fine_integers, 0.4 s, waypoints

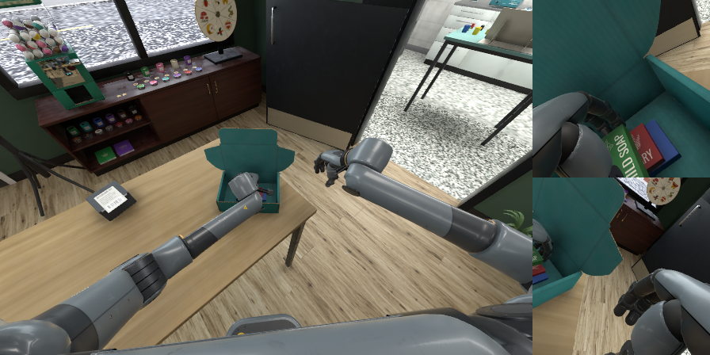R 535 -245 222, 2 1 -100, 98 19 2, 45, tips 17 16 124, 26 78 125, 6 78 125, -15 78 121. L 618 -2 48, 3 0 -100, -99 14 -3, 75, tips 17 -1 124, 28 -92 125, 6 -93 125, -17 -92 121. Base. Head -6 50. Camera 127 -8 736, 63 -6 -77, -10 -100 0
53493,-24535,22200,19970,24102,330,4478,1676,1641,12375,2635,7775,12466,560,7764,12468,-1537,7798,12092,61810,-225,4767,-20492,23541,-375,7479,1665,-96,12378,2770,-9192,12455,560,-9256,12453,-1669,-9249,12063,0,0,0,-979,8804

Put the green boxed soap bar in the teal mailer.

53454,-24510,22223,19969,24102,331,4506,1663,1611,12356,2687,7820,12466,560,7761,12495,-1582,7801,12088,61777,-178,4397,-20508,23522,-419,5984,1665,-1696,12478,2770,-8292,12555,560,-8856,12453,-1671,-8878,12076,1,2,-2,-983,8803
